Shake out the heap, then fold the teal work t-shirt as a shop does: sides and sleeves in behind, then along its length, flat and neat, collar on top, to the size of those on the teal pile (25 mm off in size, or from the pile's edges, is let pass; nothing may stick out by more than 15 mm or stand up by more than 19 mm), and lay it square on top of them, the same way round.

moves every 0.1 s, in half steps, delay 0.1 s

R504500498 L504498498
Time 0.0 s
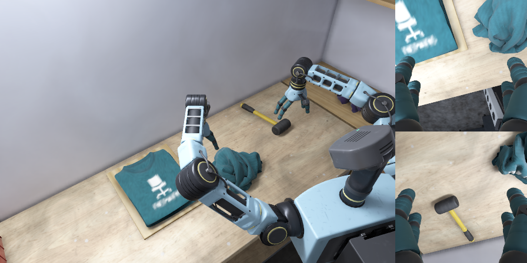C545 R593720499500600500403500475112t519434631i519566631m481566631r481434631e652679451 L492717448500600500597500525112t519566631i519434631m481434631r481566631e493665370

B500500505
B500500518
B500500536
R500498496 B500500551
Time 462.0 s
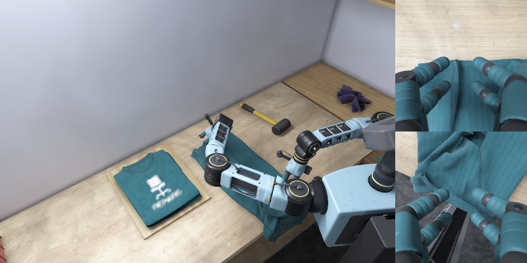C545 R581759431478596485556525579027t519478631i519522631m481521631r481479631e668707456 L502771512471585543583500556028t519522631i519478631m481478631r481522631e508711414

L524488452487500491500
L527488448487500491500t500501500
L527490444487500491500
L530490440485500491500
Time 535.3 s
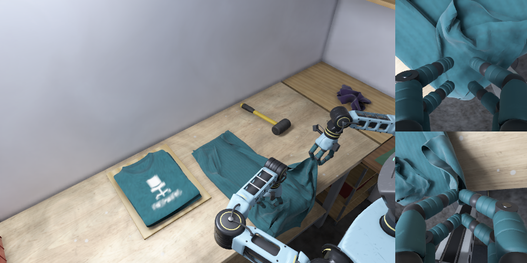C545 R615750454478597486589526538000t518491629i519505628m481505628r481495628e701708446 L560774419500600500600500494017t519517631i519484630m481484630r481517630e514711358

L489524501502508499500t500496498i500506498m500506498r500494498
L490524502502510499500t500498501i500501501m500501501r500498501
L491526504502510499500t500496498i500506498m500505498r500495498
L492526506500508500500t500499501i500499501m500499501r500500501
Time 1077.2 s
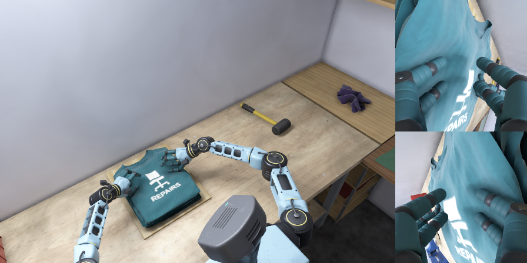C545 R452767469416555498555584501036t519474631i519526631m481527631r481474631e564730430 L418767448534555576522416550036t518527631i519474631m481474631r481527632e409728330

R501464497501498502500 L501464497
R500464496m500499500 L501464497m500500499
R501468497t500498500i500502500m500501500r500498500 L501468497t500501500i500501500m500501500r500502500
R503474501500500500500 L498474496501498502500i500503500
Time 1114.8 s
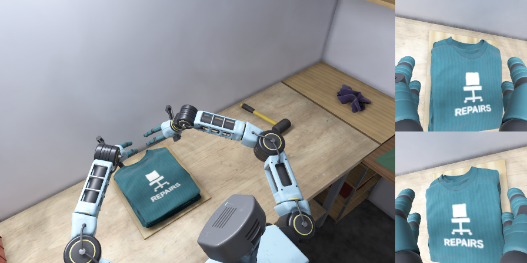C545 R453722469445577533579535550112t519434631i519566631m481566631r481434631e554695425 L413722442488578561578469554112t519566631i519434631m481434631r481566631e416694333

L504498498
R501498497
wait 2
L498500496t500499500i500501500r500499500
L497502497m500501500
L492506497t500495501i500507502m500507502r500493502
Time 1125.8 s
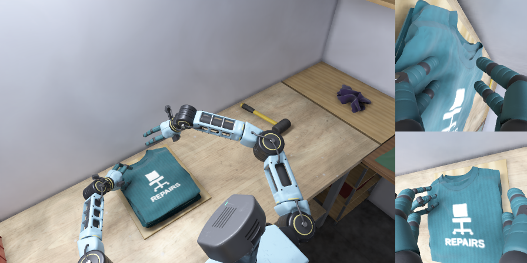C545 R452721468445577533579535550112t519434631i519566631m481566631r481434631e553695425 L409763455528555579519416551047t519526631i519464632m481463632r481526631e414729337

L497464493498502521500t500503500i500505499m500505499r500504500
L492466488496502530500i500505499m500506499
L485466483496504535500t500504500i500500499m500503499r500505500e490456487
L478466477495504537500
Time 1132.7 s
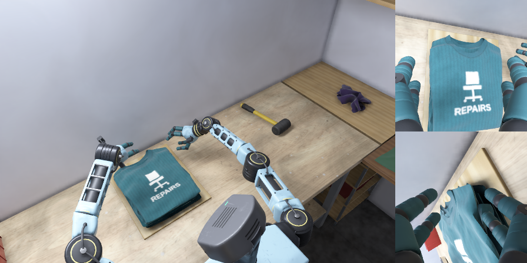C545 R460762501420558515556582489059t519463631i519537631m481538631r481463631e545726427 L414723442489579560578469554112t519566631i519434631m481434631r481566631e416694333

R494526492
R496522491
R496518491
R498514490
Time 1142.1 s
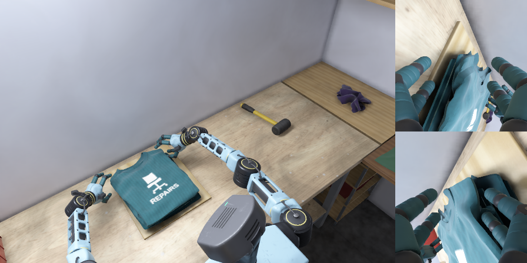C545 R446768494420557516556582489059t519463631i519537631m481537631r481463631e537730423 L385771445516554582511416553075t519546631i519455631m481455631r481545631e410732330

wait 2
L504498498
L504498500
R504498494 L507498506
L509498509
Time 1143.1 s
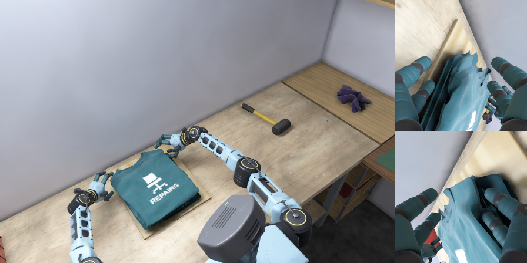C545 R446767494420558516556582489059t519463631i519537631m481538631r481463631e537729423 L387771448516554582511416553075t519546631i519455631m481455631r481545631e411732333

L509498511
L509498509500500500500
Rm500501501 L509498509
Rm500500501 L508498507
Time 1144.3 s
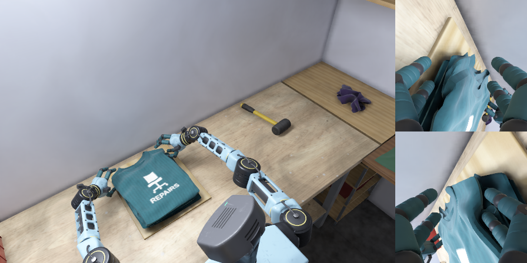C545 R446767494420558516556582489059t519463631i519537631m481537631r481463631e537729423 L389771453516555582511416554075t519546631i519455631m481454631r481545631e417732340

Rm500499500
Rm500501500
Lm500501500
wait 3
R504498494
R501498493
R498498490
R495498489
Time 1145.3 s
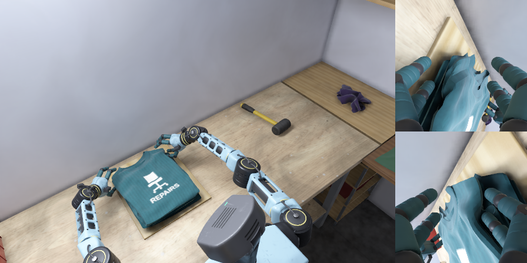C545 R446767494420557516556582489059t519463631i519537631m481537631r481463631e536729423 L389771453516555582511416554075t519546631i519455631m481455631r481545631e417732340

R492498488
R492498486
R494498487
R498498490m500500501
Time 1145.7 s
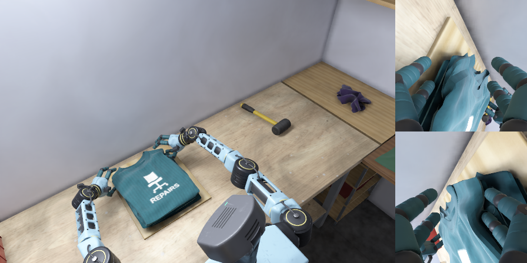C545 R444767493420557516556582489059t519463631i519537631m481537631r481463631e534729422 L389771453516555582511416554075t519546631i519455631m481455631r481545631e417732340

R501498493499500503500
hold
hold
R506498493500500500500 Lm500500499
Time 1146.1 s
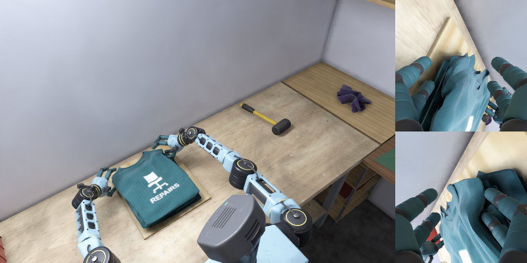C545 R443767493419557516556582489059t519463631i519537631m481537632r481463631e532729421 L389771453516555582511416554075t519546631i519455631m481455631r481545631e417732340

hold
hold
hold
R508496494m500500499 Lm500500501
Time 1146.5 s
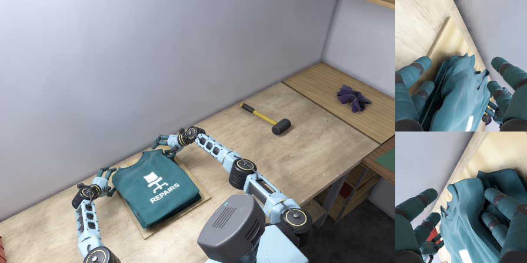C545 R443767493419557516556582489059t519463631i519537631m481537632r481463631e533728421 L389771453516555582511416553075t519546631i519455631m481454630r481545631e417732341

R514496496
R522496499
R529496502 Lm500501501
R540494506
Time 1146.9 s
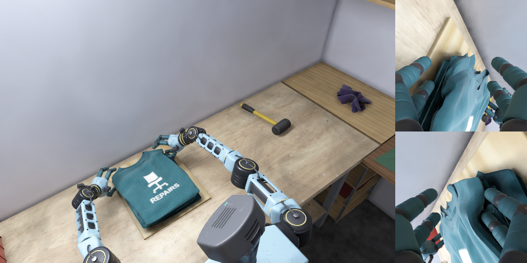C545 R444767493419557516556582489059t519463631i519537631m481537631r481463631e535729423 L389771453516555582511416553075t519546631i519455631m481454631r481545631e417732340

R547494507
R548496509500500500500
R546496510
R539496508
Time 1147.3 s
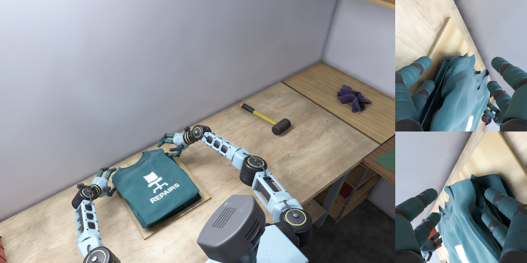C545 R451766495419557516556582489059t519463631i519537631m481537631r481463631e544730426 L389771453516555582511416554075t519546631i519455631m481454632r481545631e417732340

R535496508500500500500t500499500i500501500m500501500r500499500
R529498506 Lm500500499
R523500507t500497500i500503500m500503500r500497500
R518504505
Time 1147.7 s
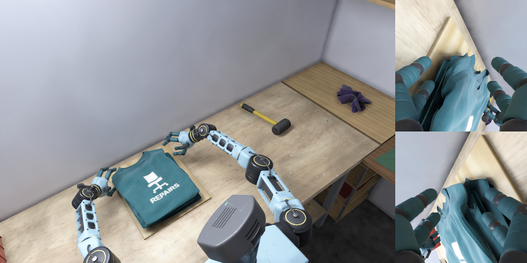C545 R456766497420557516556582489059t519462631i519538631m481537631r481462631e549731428 L389771453516555582511416554075t519546631i519455631m481454632r481545631e417732340

R514508507t500495500i500505500m500505500r500495500
R511512504
R511514504t500496500i500504500m500505500r500496500
R507514501i500503500r500497500
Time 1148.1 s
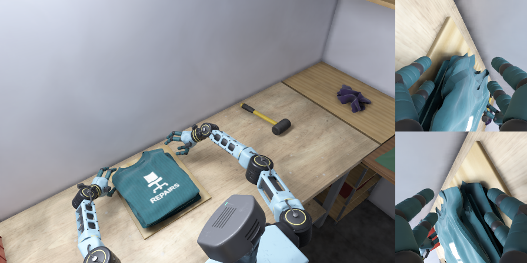C545 R459768498419557516556582489068t519458631i519542631m481541631r481458631e549731428 L389771453516555582511416554075t519546631i519455631m481454631r481545631e417732341

R504514500t500497500i500503500m500503500r500497500
R501512497t500498500
R498510496t500498500i500503500m500503500r500497500 Lm500501501
R498510496
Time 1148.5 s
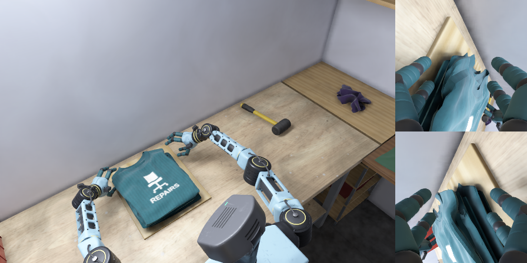C545 R459770499419557516556582489074t519455631i519545631m481545631r481455631e547732427 L389771453516555582511416554075t519546631i519455631m481454631r481545631e417732340

R498508496t500498500i500503500m500503500r500497500
R497508495i500502500r500498500
R497508495t500498500i500502500
R495508494
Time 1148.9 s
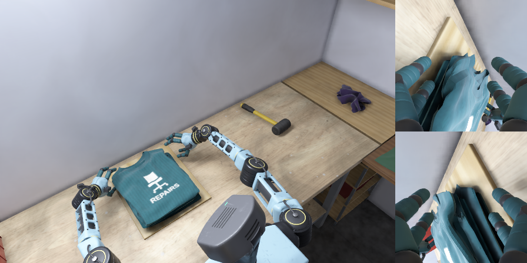C545 R458772500419557516556582489078t519453631i519547631m481547631r481453631e543732426 L389771453516555582511416554075t519546631i519455631m481454631r481545631e417732340

R497506493
R496502491
hold
hold
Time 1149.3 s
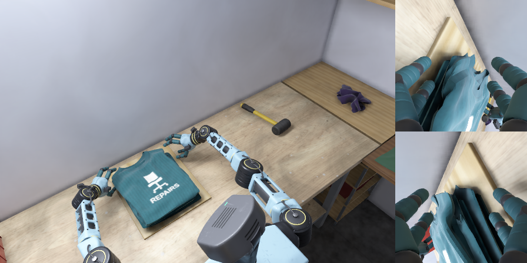C545 R457774500420557516556582489080t519452631i519548631m481548631r481452631e539731424 L389771453516555582511416554075t519546631i519455631m481455631r481545631e417732340

R503498492
Lm500500499
hold
hold
hold
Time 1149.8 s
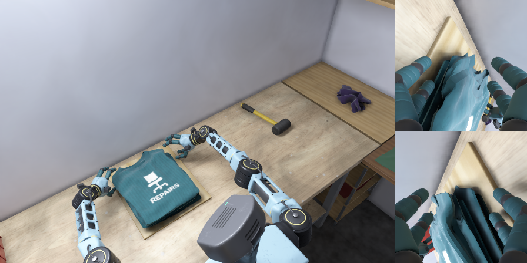C545 R457774500420557516556582489080t519452631i519548631m481548631r481452631e538731424 L389771453516555582511416554075t519546631i519455631m481454631r481545631e417732340

hold
Re486498493
R503496492
R499498489 L505496496m500500501
R497498488e484496494
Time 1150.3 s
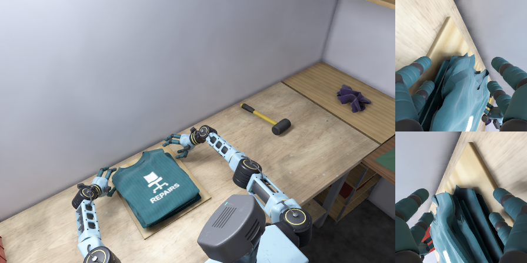C545 R456773500420557516556582489080t519452631i519548631m481548631r481452631e537731423 L389771453516555582511416553075t519546631i519455631m481454631r481545631e417732340

R494498487e478494490
R494498487e477492488
R496498486e491502495
R499496489e509508505
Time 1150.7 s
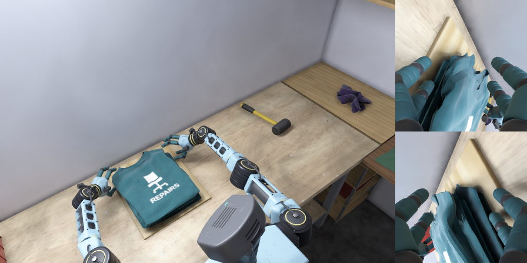C545 R455774499420557516556582489080t519452631i519548631m481548631r481452631e534730422 L389771453516555582511416554075t519546631i519455631m481454631r481545631e417732340

Re515510509 Lm500501500
L505496497
L506498499
L505498502
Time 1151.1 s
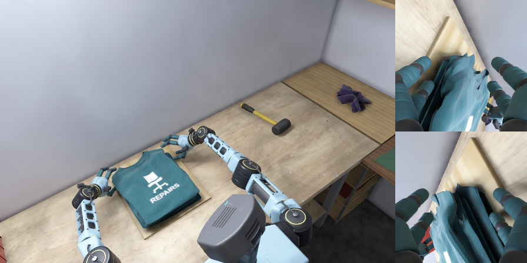C545 R454774498420557516556582489080t519452631i519548631m481548631r481452631e536731423 L389771453516555582511416554075t519546631i519455631m481454631r481545631e417731340

L506498504
L506496504502500499500
L506496504
Rm500500501 L506498504
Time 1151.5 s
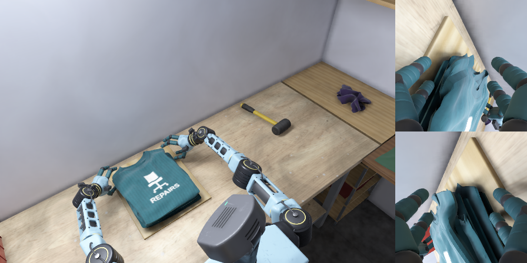C545 R454774498420557516556582489080t519452631i519548631m481548631r481452631e537732423 L390771455516554582511416553075t519546631i519455631m481454631r481545631e419731342

L507498506500500500500m500502500
L507498506
L508498503
hold
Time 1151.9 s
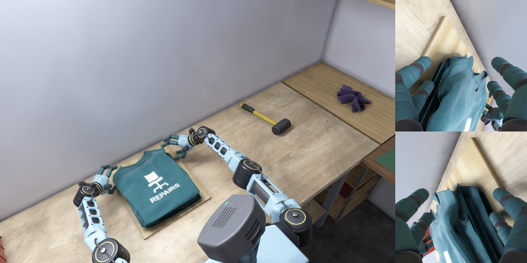C545 R455774498420557516556582489080t519452631i519548631m481549631r481452631e537732423 L390771456517554582511416553075t519546631i519455631m481454631r481545631e423731347

hold
hold
hold
L506498495
Rm500500499e483492492 Le518498516
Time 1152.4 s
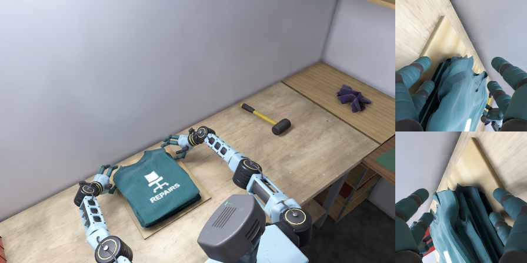C545 R455774498420557516556582489080t519452631i519548631m481549632r481452631e537732423 L390771457517554582511416553075t519546631i519455631m481454631r481545631e425730348

L504498494
R506498493 L502496490
R508498494 L500496487e479508483
R511496495 L499496483e463510467
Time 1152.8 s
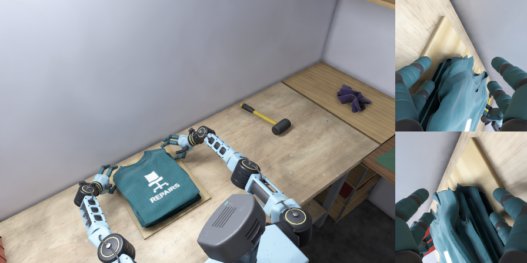C545 R454774498420557516556582489080t519452631i519548631m481549631r481452631e535731422 L390771457517554582511416553075t519546631i519455631m481455631r481545631e427730350

R514496496 L499498478e457512460
R514496496 L495498476m500499500e468508464
R515494495 L494496472e472508467
R515492495 L493494470
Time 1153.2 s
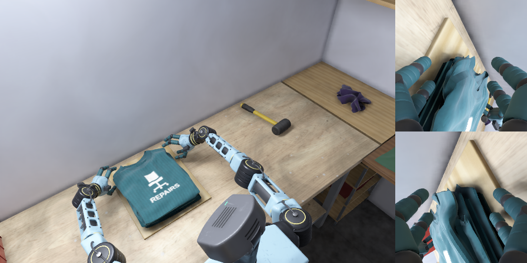C545 R456773499420557516556582489080t519452631i519548631m481548631r481452631e539732424 L389771454516554582511416553075t519546631i519455631m481455631r481545631e420731344

R517492494 L493494470
R516490492t500503500i500497500m500495501r500503500 L493494470
R514486492t500506500i500491500m500489500r500509500 L494492472
R512478492t500503500i500495500m500494500r500504500 L494486472
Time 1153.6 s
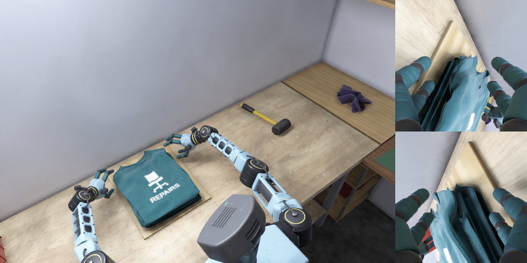C545 R458772499420557516556582489078t519453631i519547631m481547631r481453631e544734426 L387771450516554582511416553075t519546631i519455631m481454631r481545631e415732338

R512470492t500512500i500482499m500482499r500518499 L492476473
R511462491t500503500i500497500m500497500r500503500 L490468474
R512456492501500502500t500508499i500489499m500490499r500511499 L491460476
R509454491t500499500i500503500m500504500r500497500 L494456478
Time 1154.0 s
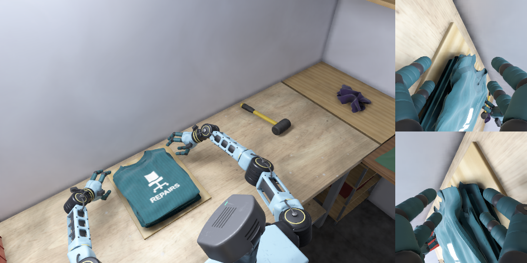C545 R459768498420557516556582489058t519461631i519536631m481535631r481464631e549734427 L385767446516554582511416553075t519546631i519455631m481454631r481545631e411731332

R507456492t500499500r500497500 L495452480
R507462492501498502500t500501500i500502500m500503500r500498500 L498454481499500503500t500501500i500499500m500499500r500501500
R507470490t500502500 L503456483497502508500
R503476488499498503500i500496500m500496500r500504500 L508458483497506517500t500502500i500498500m500498500r500502500
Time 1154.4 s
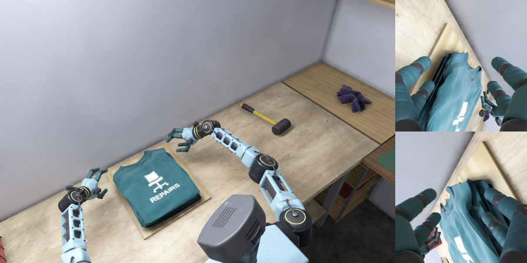C545 R460761497419557516556582489058t519462631i519537631m481537631r481463631e553732428 L384760443516555582511416553076t519546631i519454631m481454631r481546631e408728328

R500482485499498503500t500508499i500487498m500486498r500513498 L510460484495510528500
R493484481t500503500i500495500m500495500r500505500 L512460483493512536500t500502500i500497500m500497500r500503500
R487488477501496502500t500512498i500484497m500484497r500516497 L512460483492514539500t500502500
R484488474t500501501i500499501m500499501r500501501 L514460483492514541500t500503500i500497500m500497500r500503500
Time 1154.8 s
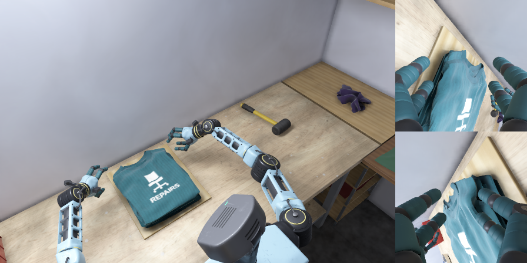C545 R460758495418556515555583490045t519468631i519529630m481529630r481471630e555731429 L385753441511559580527421555080t519548631i519452631m481452631r481548631e406723325

R481490473501496502500t500501501i500503501m500503501r500497501 L514462483492514541500
R481490473501496502500t500499501i500505501m500505501r500495501 L514462483492514541500t500503500i500497500m500497500r500503500
R482492475m500503501 L516460482492514541500
R486494480501496502500t500502500i500496500m500497500r500504500 L516460482492514541500t500503500i500497500m500497500r500503500
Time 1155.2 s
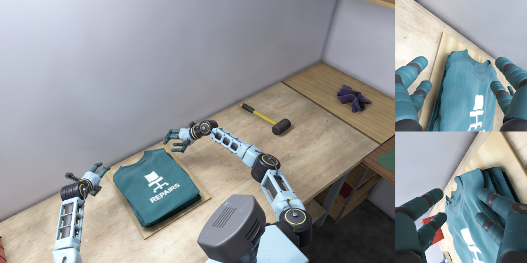C545 R456757491418555514554583491042t519471631i519529631m481528631r481472631e555731429 L387747438502564577549432555085t519551631i519450631m481449631r481550631e404717322

R491494484t500506499i500489498m500490498r500511498 L516460482491514542500
R495496489t500503499i500496499m500496499r500504499 L518458483490512535500t500504500i500496500m500496500r500505500
Rt500501500i500501500m500501500r500498500 L520456486489510525500
Rm500504501r500495501 L530454493487508515500t500504500i500494500m500495500r500505500
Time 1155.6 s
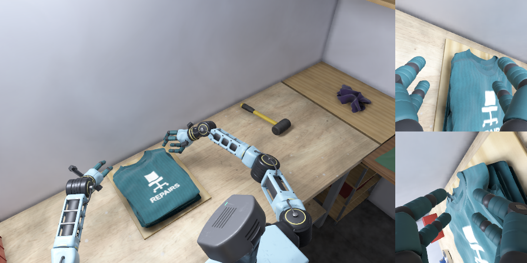C545 R454756489417555512554584492031t519475630i519522630m481523630r481478630e555731429 L389741436493567574567448553092t519555631i519446631m481446631r481554632e404711319

L538456500487506510500
Ri500502501 L550456508486506508500t500505500i500494500m500494500r500505500
L559454513486506508500
L566452518486506508500t500505500i500496500m500495500r500505500
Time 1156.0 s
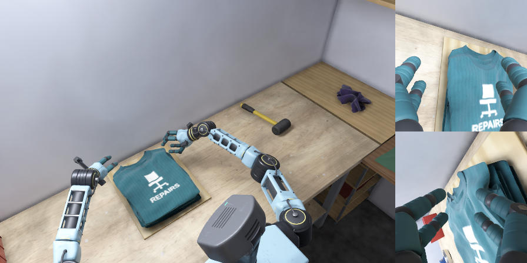C545 R454756489417555512554584492036t519474631i519526631m481526631r481474631e555731429 L395734436491572569572457554103t519560631i519440631m481441631r481559631e405706321

L568454519486506508500
L567458522488506508500t500503500i500497500m500497500r500504500
L562462520490504507500m500498500e534466541
L554468517492504506500t500502500i500497500m500498500r500502500
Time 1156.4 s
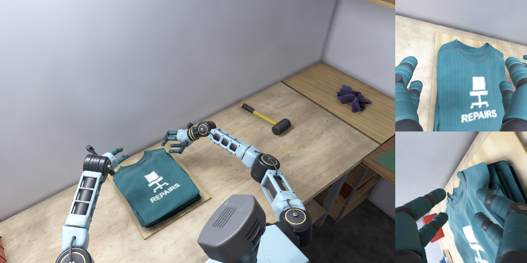C545 R454756489417555512554584492037t519474631i519527631m481526631r481474631e555731429 L406726439490576564576465554111t519564631i519436631m481436631r481564631e410701328

L543472513494504505500
L533480509495502504500m500499500r500501500
L523486507m500499500
R500498496500498500500 L514492502
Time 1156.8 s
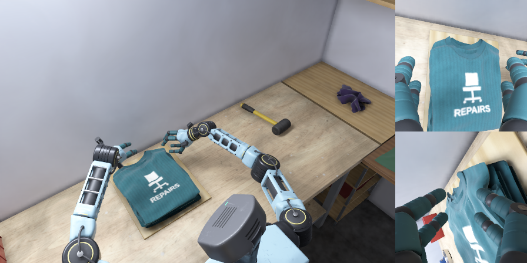C545 R454756489417555512554584492037t519474631i519527631m481526631r481474631e555731429 L413722442489578561578469554112t519566631i519434631m481434631r481566631e415696332

hold
L504496498
hold
hold
hold
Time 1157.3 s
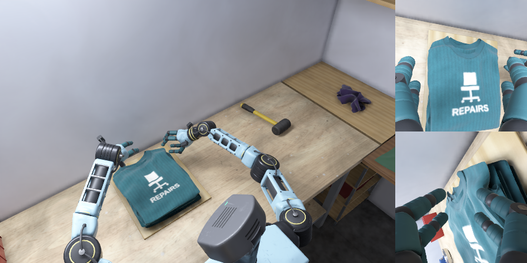C545 R454756489417555512554584493037t519474631i519527631m481526631r481474631e555731429 L414722442488578561578469555112t519566631i519434631m481434631r481566631e416695334

R498498496
R493498494
R485498491
R476500487
R471502485500502500500
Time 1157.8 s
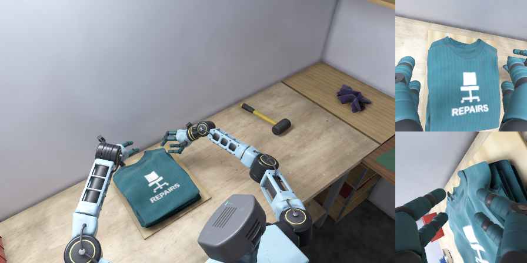C545 R453756489417555512554584492037t519474631i519527631m481526631r481474631e553731429 L414722442488578561578469555112t519566631i519434631m481434631r481566631e416695334

R467502485
R468504484
R473506484
R482508489
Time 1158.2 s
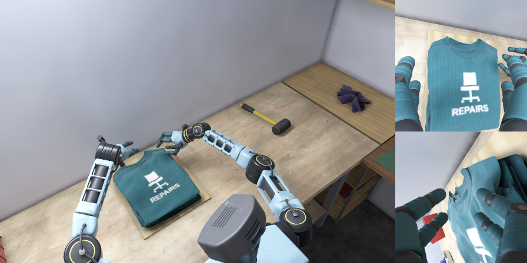C545 R447757487417555512554584492037t519474631i519527631m481526631r481474631e549731428 L414722442488578561578469555112t519566631i519434631m481434631r481566631e416695334

R489510490
R495516494
R497524495
R500530496
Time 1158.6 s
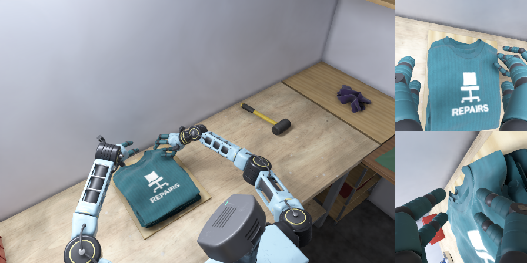C545 R444759486417555512554584492037t519474631i519527631m481526631r481474631e547731427 L414722442488578561578469555112t519566631i519434631m481434631r481566631e416695334

R499534494
R499534494
R500530496
R502522495
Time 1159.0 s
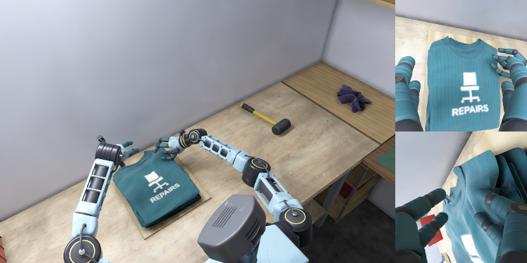C545 R444764486417555512554584492037t519474631i519527631m481526631r481474631e546734426 L414722442488578561578469555112t519566631i519434631m481434631r481566631e416695334

R503516497
hold
hold
L501500497
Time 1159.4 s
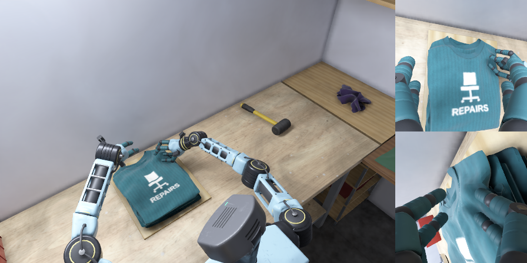C545 R444767486417554512554584492035t519474631i519525631m481526631r481474631e545735426 L414721442488578561578469555112t519566631i519434631m481434631r481566631e416695334

Ri500503500m500501501
Rm500502501
Ri500504500
Ri500505501
hold
Rm500502500
Ri500504501
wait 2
R503494497
R503488497
